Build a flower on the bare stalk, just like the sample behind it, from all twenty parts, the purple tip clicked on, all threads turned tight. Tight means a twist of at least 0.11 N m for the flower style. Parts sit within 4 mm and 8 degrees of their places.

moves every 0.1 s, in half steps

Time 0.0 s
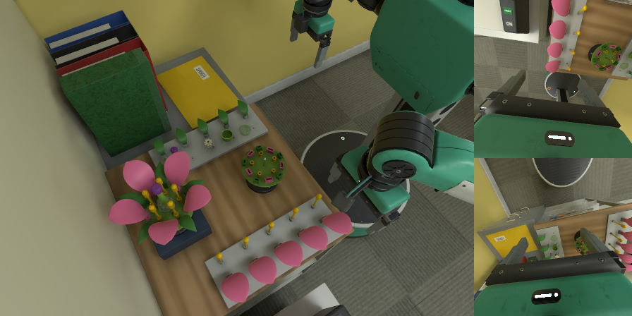C560 R546649423500600501547500412110e516608508 L556643307500600500453500588110e644602278

R503498501 L503498501
B504499501
B515496504
L498500501 B528493507
R491504500 B538490509
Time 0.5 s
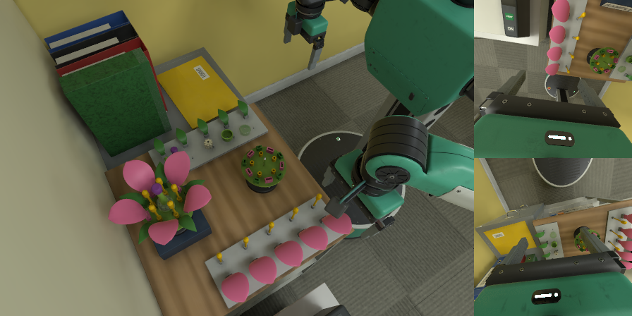C560 R539649419500600500548500412110e509608505 L550643303500600500452500588110e639602276

B541489510
B538490510
B529493507
B515496504
hold
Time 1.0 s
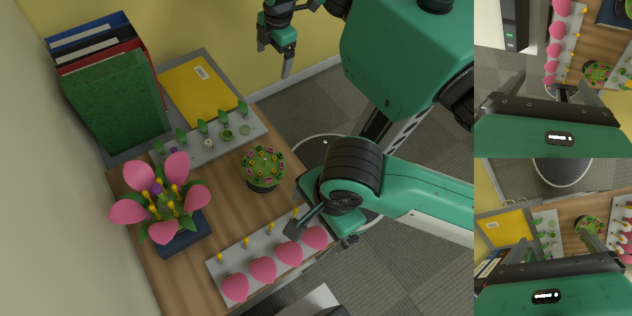C560 R523650413501600501550500414110e490608497 L537643297501600500450500586110e628602272

hold
hold
hold
R477500511500504500500 L502500486500488500500
R461502530500512500500 L516494474500474500500
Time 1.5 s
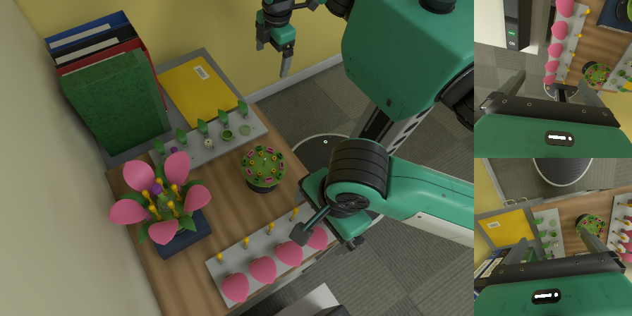C560 R521649415500600501548500412110e490609498 L539643295500600500444500583110e628602272

R452526543500532500500 L528490466500454500500
R447558546500556500460 L529494464500444500500
R449582538500578500460e514540556 L524500466500454500500
R459596529500590500460e512538548 L516504474500472500500
R468602522499596503460e508540534 L509504487500488500500
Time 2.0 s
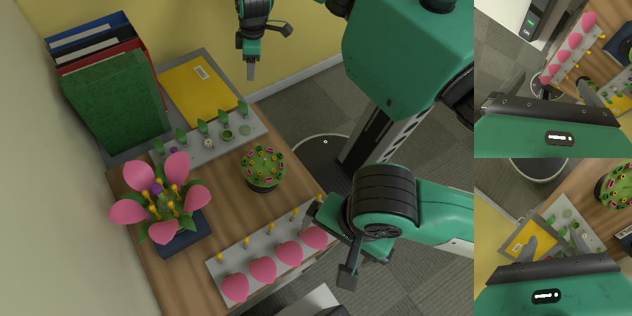C560 R508669424501600500485501401058e493618514 L544643286500600500418500557110e635603270

R478604519499596503473e505540524 L505500496
R486600516500592500500
R490598512500586500500
R492592506498572501500
R495584504498554501500
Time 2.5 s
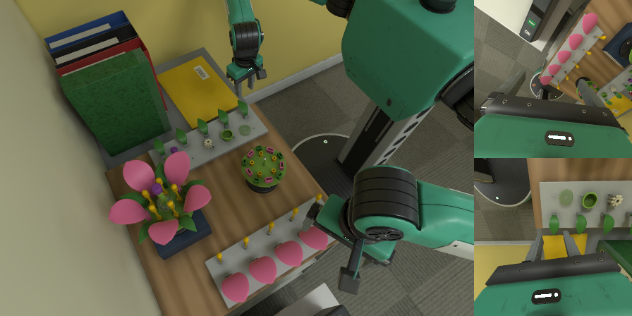C560 R504696427501600500420501440042e494630518 L544643286500600500418500557110e636603270

R499572503498534501500
R501562502500516500500e495522489
R501546502501506502500e494516492
R503532501e497512493
R503522501e497508495
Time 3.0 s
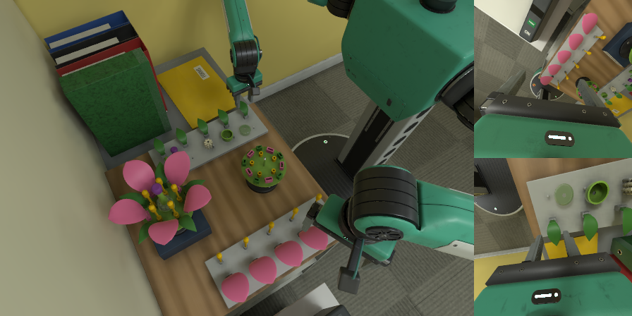C560 R504710428500600501414500450042e493636517 L544643286500600500418500557110e636603270

R503514501
hold
hold
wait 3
L504498505
hold
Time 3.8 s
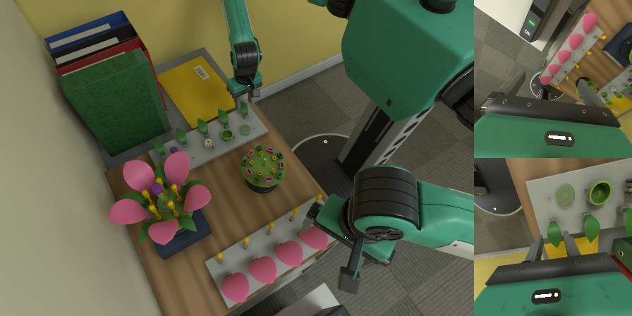C560 R504711428500600501414500450042e493636517 L545643286500600500418500557110e636603270

hold
hold
R500508500
R497518499497500499500
R498522501
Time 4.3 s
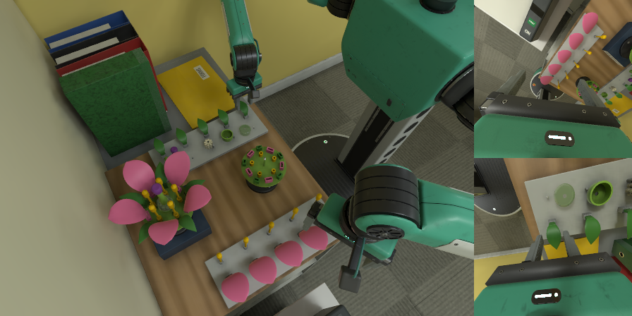C560 R504713427500600500414500449042e493637516 L545643286500600500418500557110e636603270

R501522502500500500500
R503516501
R503510501
R501504502
hold
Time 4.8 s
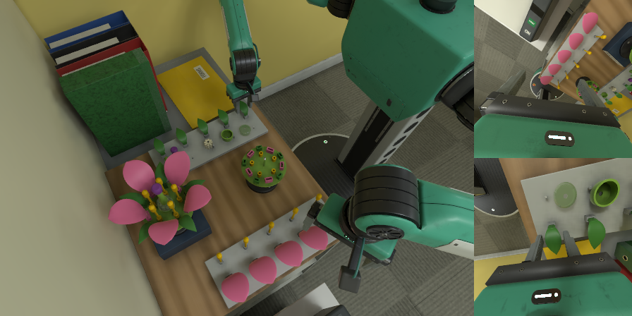C560 R504717427500600500414500449042e493639516 L545643286500600500418500557110e636603270

hold
R503498501500500500460
R503498501500500500460
R503500501500500500460
R503500501500500500490
R502500499500500500490
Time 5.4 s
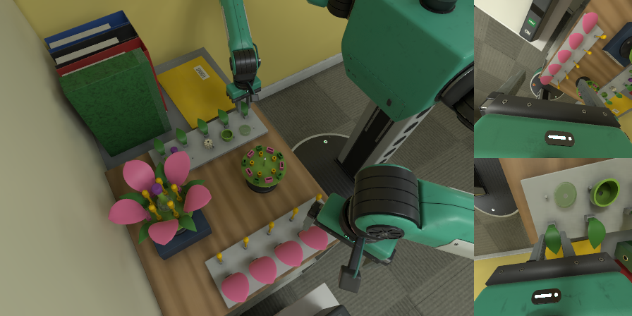C560 R504717428500600500414500450030e493639516 L545643286500600500418500557110e636603270

R502500499500500500490
hold
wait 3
R501470502
R500440500
R503414496500506500500e501462502 L503496501e494500501
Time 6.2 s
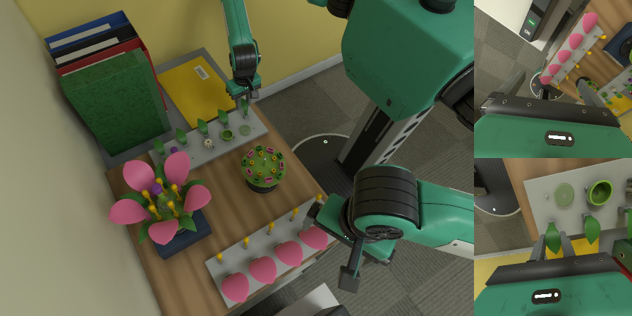C560 R504711427500600500414500449030e493637517 L545643286500600500418500557110e636603270

R506402486501510502500 Le496494502
R515406453503516501500
R524420417503522501500
R530442392503524501500
R534458381502524499500e466472361
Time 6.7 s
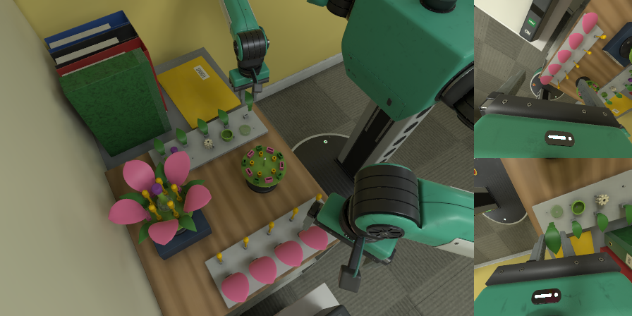C560 R508689411499600502407500464030e487626499 L545642286500600500418500557110e636603270

R534474381502522499500e476474360
R533484390501518502500
R529494408500512500500
R521502430500506500500
R512516461
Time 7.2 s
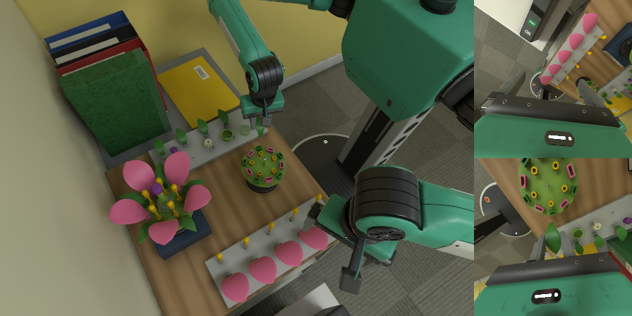C560 R515686384500600504402501478030e484622468 L545642286500600500418500557110e636603270

R505526488
R501524502
R500516504
R501508502
hold
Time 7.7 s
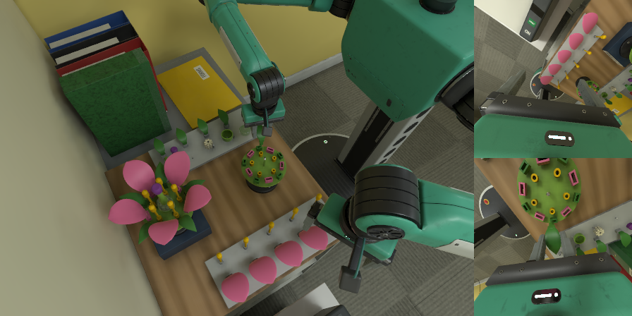C560 R515691382500600504402500478030e483625465 L545642286500600500418500557110e636603270

hold
hold
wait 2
R500498504
hold
hold
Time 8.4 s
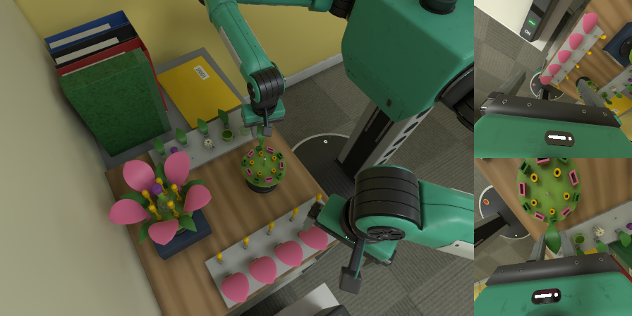C560 R515691382500600504402500478030e483625465 L545642286500600500418500557110e636603270

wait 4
R496502502
R492506502498502501500
R493510503
R497510504
R502510504
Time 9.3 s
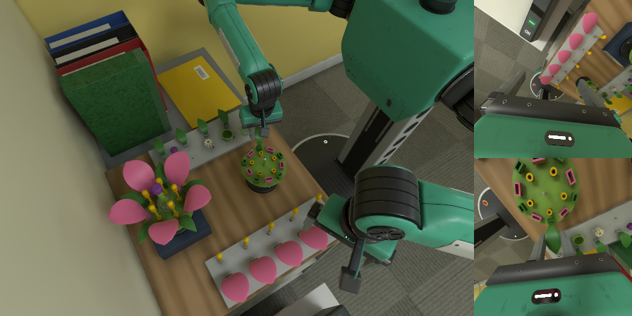C560 R514693382499600503402500479030e483626466 L545642286500600500418500557110e636603270

R503508501
R501508502
R501508502
hold
hold
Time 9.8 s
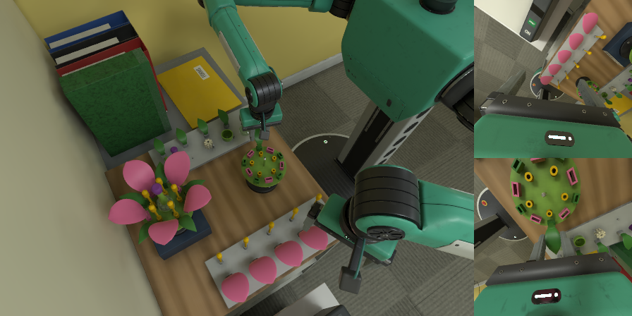C560 R514695382499600503402500479030e483628466 L545642286500600500418500557110e636603270

hold
R502506504
R502514504
R501514502
R501506502499500498510
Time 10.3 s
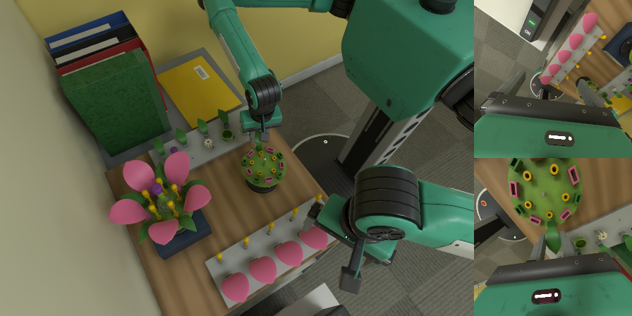C560 R514698382499600503402500479033e483629466 L545642286500600500418500557110e636603270

R501500502
R501498502500500500500
hold
hold
hold
R500476504
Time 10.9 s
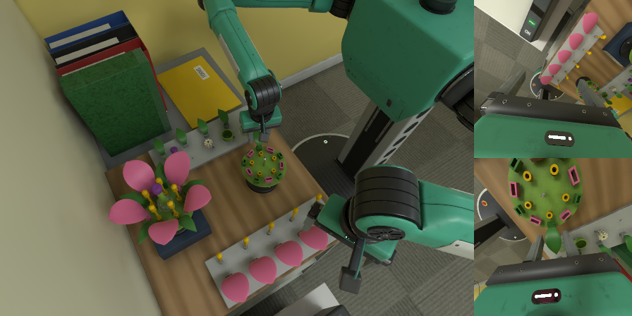C560 R514698382500600503402501479040e483629466 L545642286500600500418500557110e636603270

R497456508e503472505
R485454523500496500500
R466464545500492500503
R444484572498486501500
R427502589497478499500
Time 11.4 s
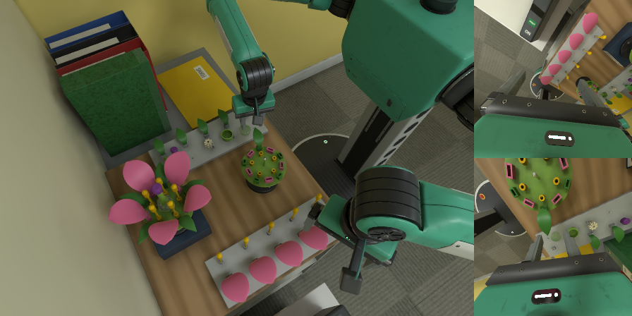C560 R507689391499600503404500473043e483625478 L545643286500600500418500557110e636603270

R423520598497474499500
R426534594498474501500e519522607
R436550582498476501500e521524588
R446558568498480501500
R464562549500488500500
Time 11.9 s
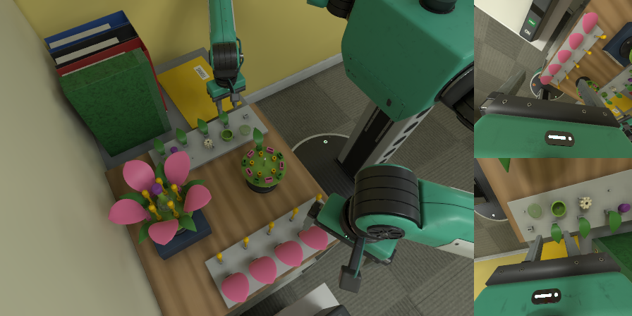C560 R489700414500600500412500452043e488631505 L545642286500600500418500557110e636603270

R480560528500494500500
R494548510
R501534502
R503522501
R503514501
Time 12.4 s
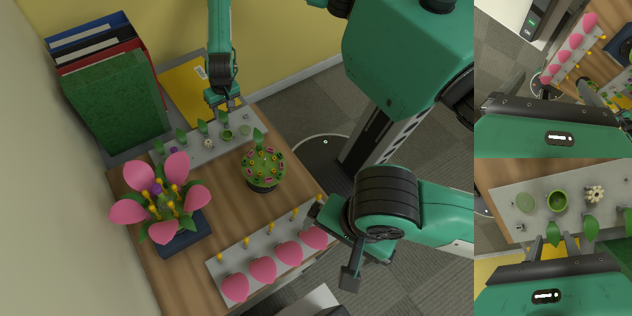C560 R486712417500600500414500450043e489637507 L545642286500600500418500557110e636603270

hold
hold
R500498500
hold
hold
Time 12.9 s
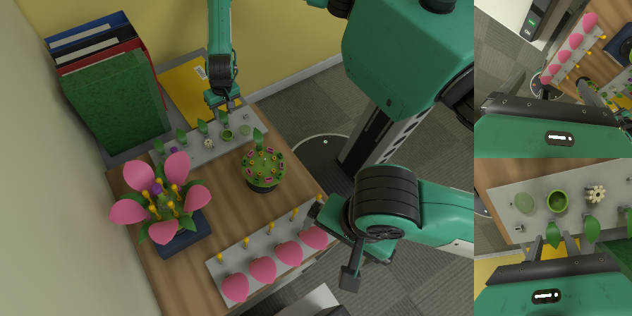C560 R486713417500600500413500450043e489637507 L545642286500600500418500557110e636603270

hold
hold
R502500499
hold
R503498501
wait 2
R501506502
R500514500
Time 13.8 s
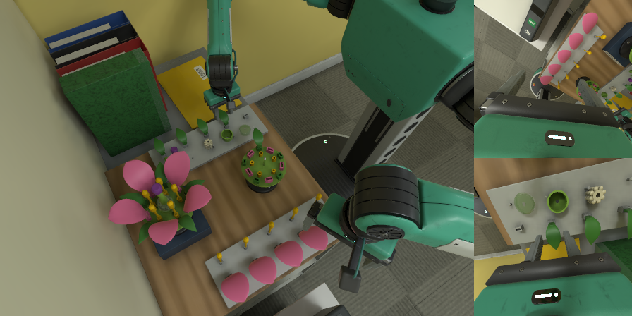C560 R486713417500600500413500450043e489637507 L545642286500600500418500557110e636603270

R502518499
R503516501
R501512502
R501506502
R503502501
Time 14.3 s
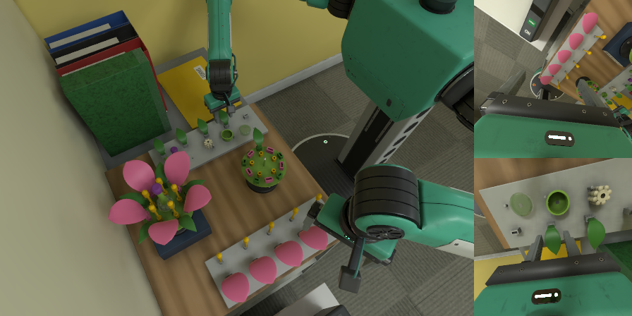C560 R486717417500600500413500450043e489639506 L545642286500600500418500557110e636603270

hold
hold
R501498502500498500460
R501498502500498500460
R501498502500500500465
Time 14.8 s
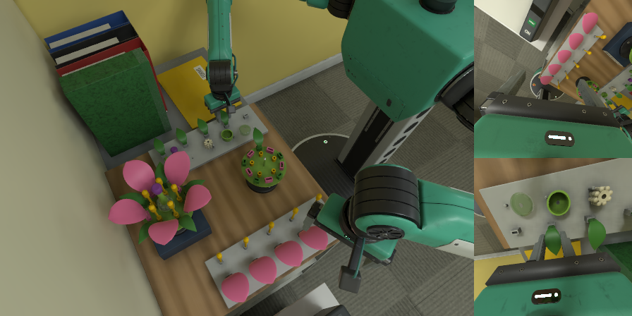C560 R486718417500600500414500449030e489639506 L545642286500600500418500557110e636603270

hold
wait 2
R501474502e499484498
R501444502500498500500
R502420499501490502500
R504410489501480502500
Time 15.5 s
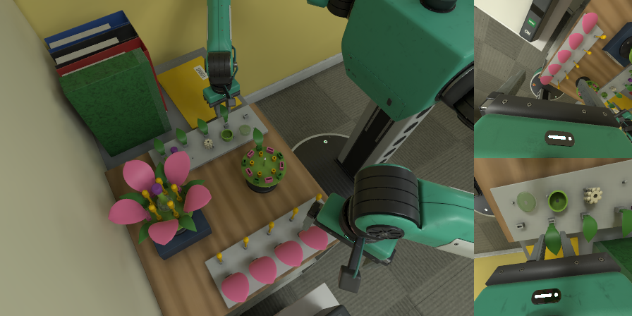C560 R486708417500600500415500447030e489635507 L545642286500600500418500557110e636602270

R513414458501466502500
R522428427503450501500
R526444403503440501500e475466399
R531456389501436502500
R533468384501436502500
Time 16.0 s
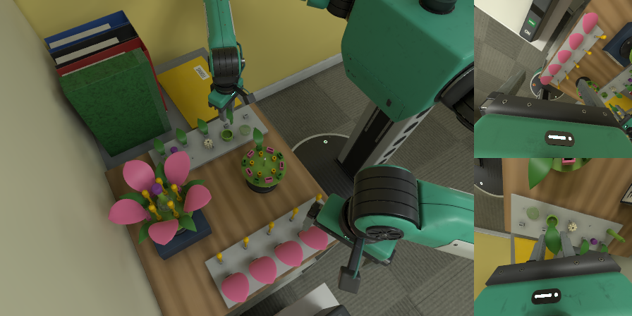C560 R491690397499600501449500414030e484626487 L545643286500600500418500557110e636603270

R533478386501438502500
R531488394499448503500
R527494405499462503500
R522500422498476501500
R518504440498488501500
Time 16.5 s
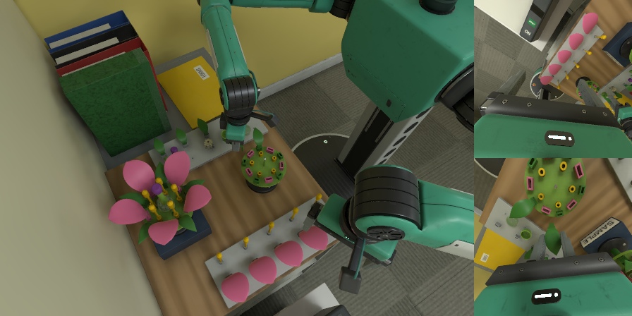C560 R498687369497600501489501401030e484625459 L545643286500600500418500557110e636603270

R509516469
R504524494e501506488
R500522504e499508498
R500514504
hold
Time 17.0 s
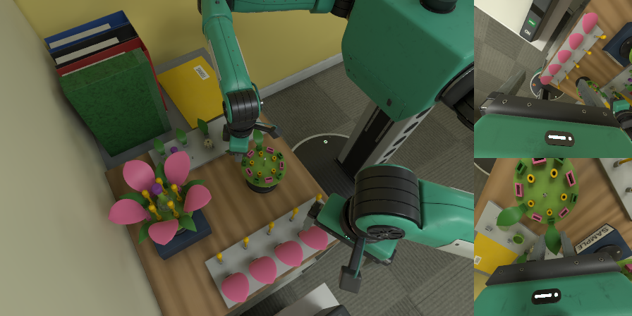C560 R499692365496600500490500400030e484627454 L545642286500600500418500557110e636603270

R501502502
hold
hold
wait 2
R500498504
hold
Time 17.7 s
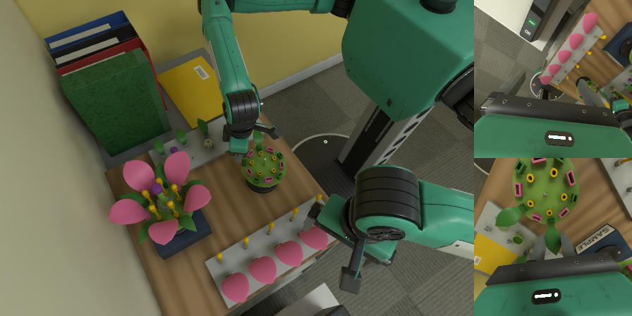C560 R499692365496600501490500400030e484627454 L545642286500600500418500557110e636603270

hold
R502498504
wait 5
R501502502
R501506502499500498500
R501508502
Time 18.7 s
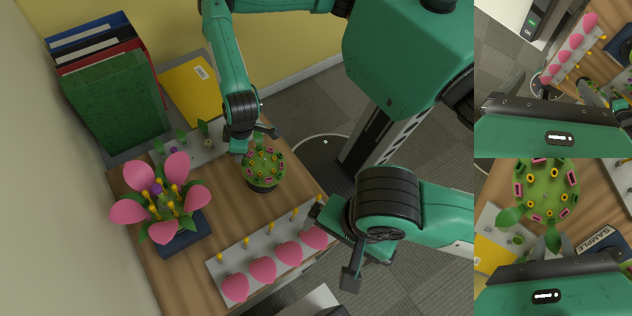C560 R499694365497600500490500400030e484628455 L545642286500600500418500557110e636603270

R499508503
R501508502
R501508502
R501506502
hold
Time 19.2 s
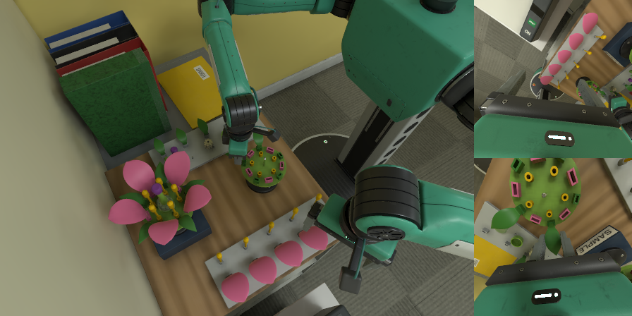C560 R499696365497600500490500400030e484629454 L545642286500600500418500557110e636603270

hold
hold
R502506504
R502512504
R501512502
R501506502500500500510
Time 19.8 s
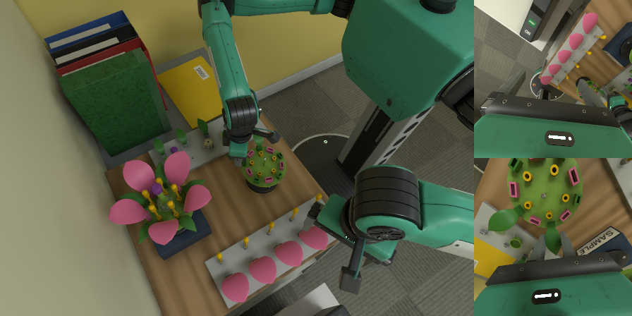C560 R499698365497600500490500400030e484631454 L545642286500600500418500557110e636603270

hold
hold
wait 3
R501478502
R498458505
R488454521500506500500
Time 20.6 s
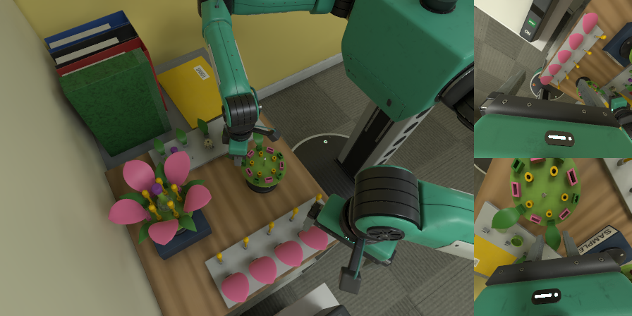C560 R498694365497600500490500400040e484629455 L545643286500600500418500557110e636603270

R475462539500514500503
R454478565500532500500
R437494586499550498500
R429508597498562496500e497502595
R430518599499568498500
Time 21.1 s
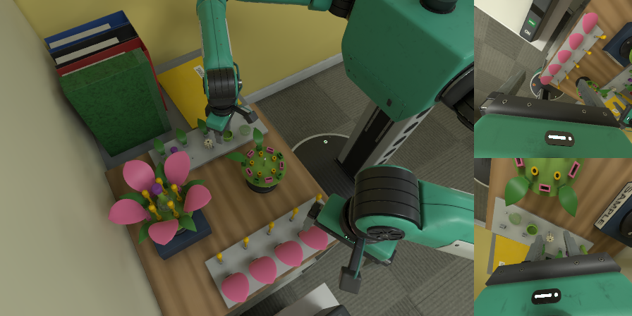C560 R485690383499600500456500410043e483627474 L545642286500600500418500557110e636603270

R435526594499568498500
R438536588499564498500
R446546575500554500500
R456552561500540500500
R473552540500524500500
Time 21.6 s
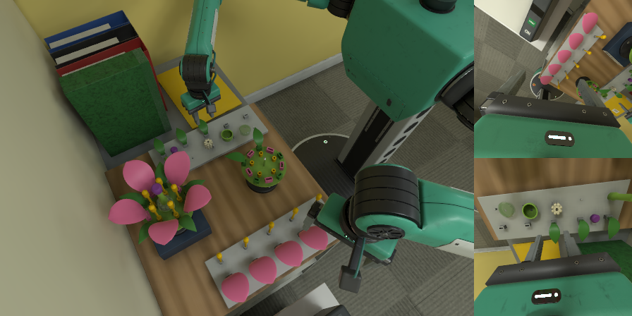C560 R470701404500600500416500445043e485632494 L545642286500600500418500557110e636603270

R486552522500512500500
R495544509e496516497
R499532503e498510492
R502520499e498510492
R503514501e498508492
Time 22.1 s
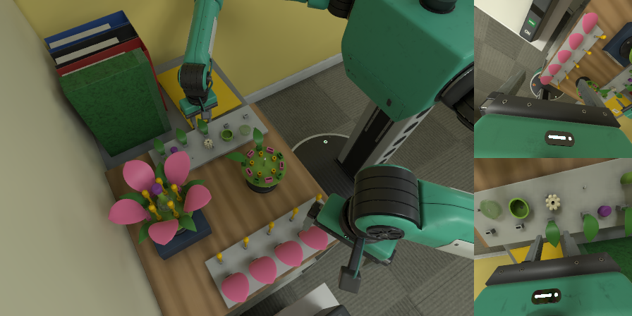C560 R468712407500600500413500450043e485637495 L545642286500600500418500557110e636603270

hold
hold
hold
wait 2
R502498499
hold
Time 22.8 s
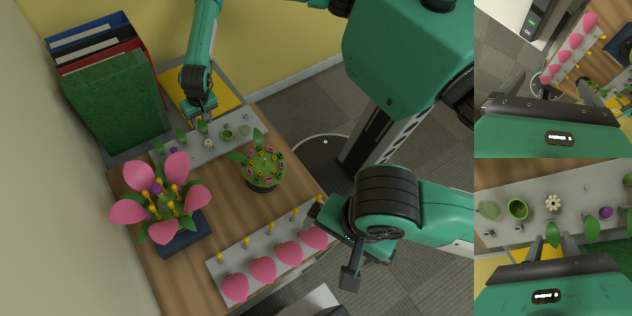C560 R468713407500600500414500450043e485637495 L545642286500600500418500557110e636603270

hold
hold
R503506501
R504514498
R502518499
R500516500
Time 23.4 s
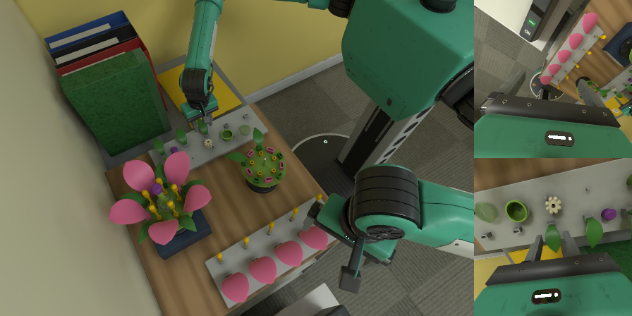C560 R468716406500600500414500450043e485638494 L545642286500600500418500557110e636603270

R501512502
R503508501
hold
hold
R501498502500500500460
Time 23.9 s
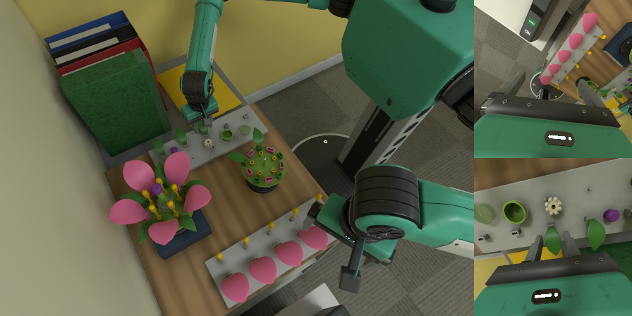C560 R468718406500600500414500450043e485639494 L545642286500600500418500557110e636603270

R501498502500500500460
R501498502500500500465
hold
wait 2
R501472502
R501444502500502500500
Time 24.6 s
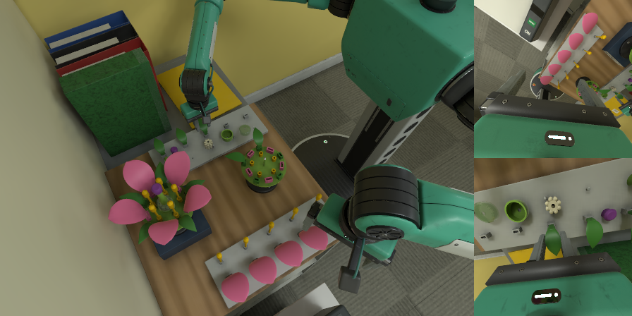C560 R468714406500600500413500450030e485638494 L545642286500600500418500557110e636603270

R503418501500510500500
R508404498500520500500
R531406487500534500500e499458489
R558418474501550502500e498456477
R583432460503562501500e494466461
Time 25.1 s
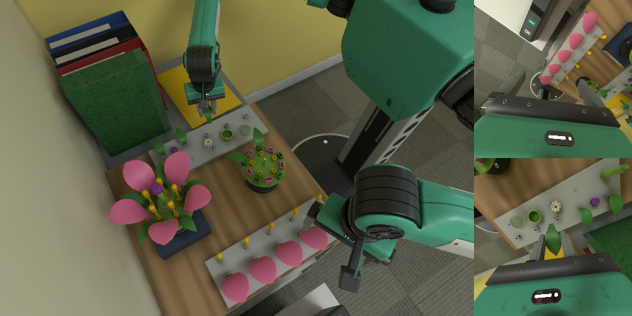C560 R477691402499600500402499479030e485628494 L545642286500600500418500557110e636603270

R597446453502572499500e493470450
R604460449501578497500e494472436
R608470448501578497500e494472434
R610476447501578497500
R612484448501578497500
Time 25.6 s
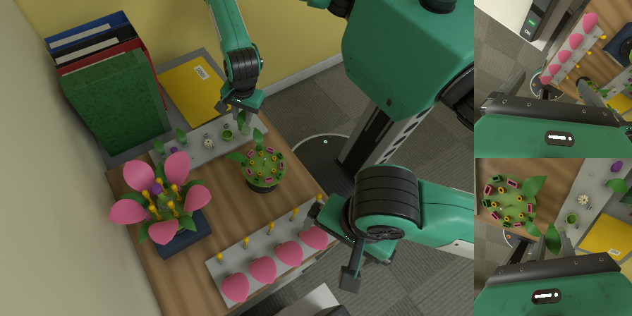C560 R505682388501600502413500549030e484620478 L545642286500600500418500557110e636603270

R611490448501574497500
R607494450501568497500
R600502454501554497500
R589514459499538498500
R567526469499522498500e510504437
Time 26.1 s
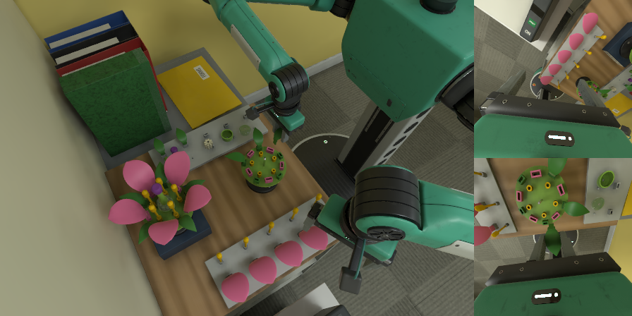C560 R531684374503600502447500585030e486616455 L545642286500600500418500557110e636603270

R544534481500510500500
R522534491
R507530501
R502520504
R499512503
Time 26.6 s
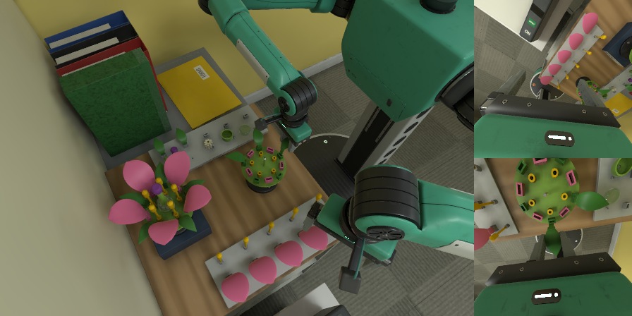C560 R535692372503600502449500586030e487620448 L545642286500600500418500557110e636603270

R501506502
hold
hold
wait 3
R500498504
hold
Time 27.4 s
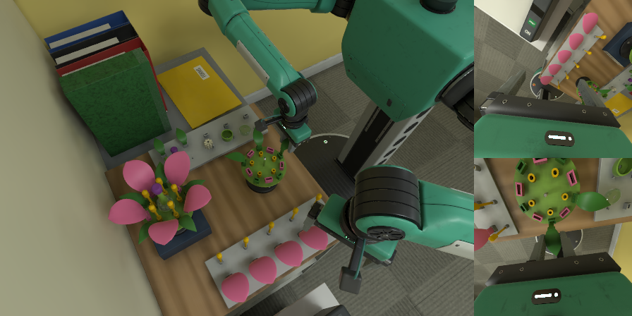C560 R535692372503600502449500586030e487620448 L545642286500600500418500557110e636603270

R500500504
hold
hold
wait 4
R499502503500502500500
R499508503501504502500
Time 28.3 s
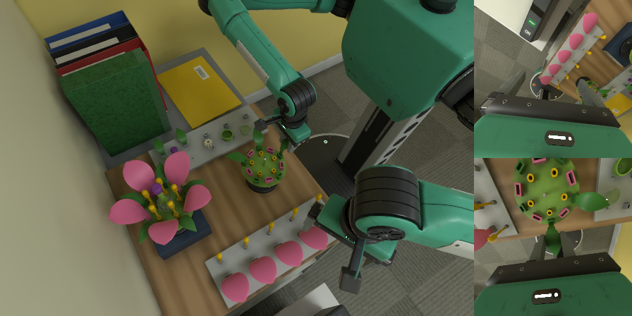C560 R535693373503600502449499586030e486620448 L545642286500600500418500557110e636603270

R501510502
R501510502
R501510502
R501510502
hold
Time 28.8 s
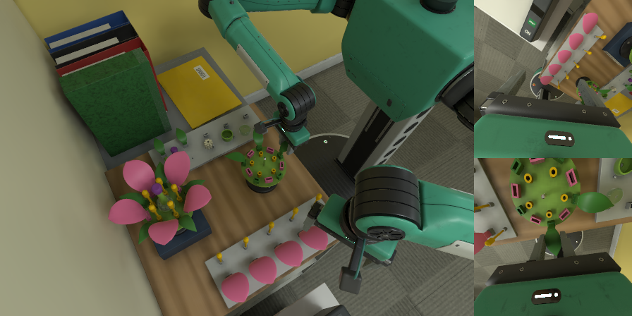C560 R535696372502600503451499587030e487622447 L545642286500600500418500557110e636603270

hold
R502498504
hold
hold
R501506502
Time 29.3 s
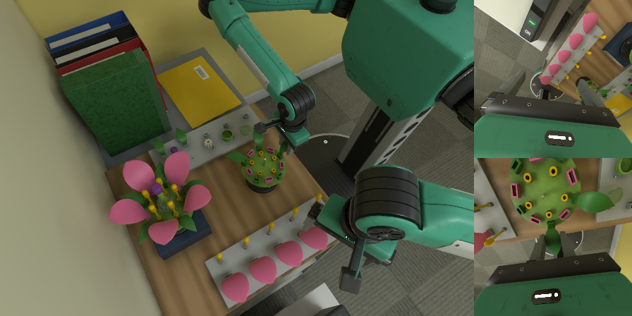C560 R535696372502600503451499587030e486622447 L545642286500600500418500557110e636603270

R501514502
R501512502
R501506502500500500510
hold
hold
